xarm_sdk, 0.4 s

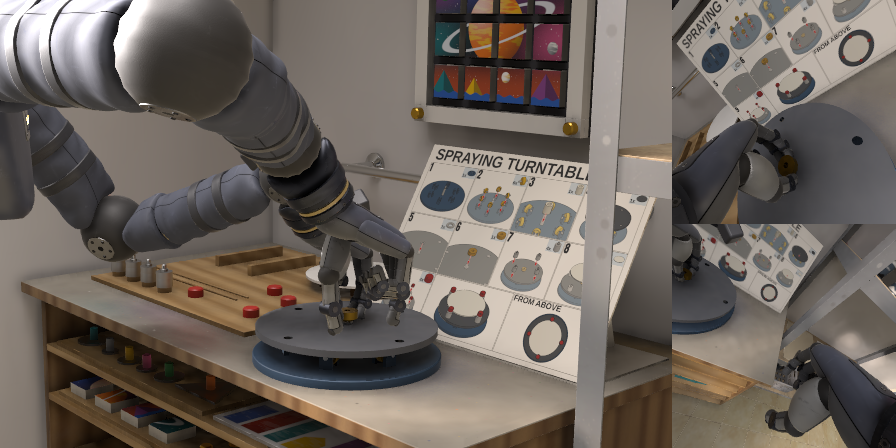R 452 -240 152, 0 0 -100, 99 17 0, 36, tips 15 12 124, 15 81 125, 6 44 74, -10 40 66, -21 39 59. L 549 77 70, 0 0 -100, -86 -51 0, 22, tips 15 -28 124, 24 -64 126, 6 -65 125, -10 -40 64, -21 -39 57. Base. Camera 46 -1277 461, 33 93 -18, 94 -34 1
right.set_servo_cartesian([451.6, -240.4, 151.6, -180.0, 0.0, 99.6])
right.set_gripper_position(317)
right.move_thumb(15.2, 11.7, 124.1)
right.move_index(14.7, 81.4, 124.9)
right.move_middle(6.2, 43.5, 74.0)
right.move_ring(-9.8, 40.4, 65.8)
right.move_little(-21.5, 38.9, 59.4)
left.set_servo_cartesian([549.2, 76.9, 69.8, 179.9, -0.1, -59.5])
left.set_gripper_position(195)
left.move_thumb(15.2, -28.0, 124.4)
left.move_index(24.0, -64.5, 125.8)
left.move_middle(6.1, -65.4, 125.2)
left.move_ring(-9.9, -40.5, 63.6)
left.move_little(-20.9, -38.9, 57.3)
base.move(0.0, 0.0, 0.0)

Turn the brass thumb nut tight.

right.set_servo_cartesian([451.7, -239.5, 152.0, -180.0, 0.0, 99.6])
right.set_gripper_position(319)
right.move_thumb(14.4, 11.8, 124.0)
right.move_index(14.7, 81.6, 124.9)
right.move_middle(6.2, 43.5, 74.2)
right.move_ring(-9.8, 40.4, 65.9)
right.move_little(-21.3, 38.9, 59.5)
left.set_servo_cartesian([549.8, 77.0, 69.7, 179.9, 0.0, -109.1])
left.set_gripper_position(66)
left.move_thumb(15.8, -40.3, 121.5)
left.move_index(22.9, -58.4, 124.2)
left.move_middle(6.1, -61.1, 123.9)
left.move_ring(-9.9, -40.4, 58.8)
left.move_little(-20.4, -39.5, 54.5)
base.move(0.1, 0.0, 0.0)
